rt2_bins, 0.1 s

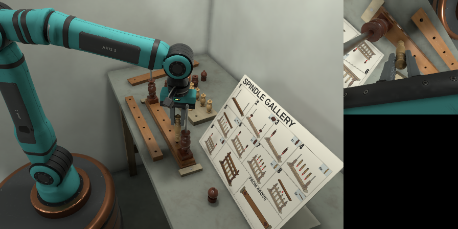R 568 -163 131, 0 0 -100, -94 33 0, 21. Camera 413 -864 718, 15 78 -61, 98 -19 0

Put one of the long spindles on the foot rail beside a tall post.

0 128 128 126 128 128 128 255
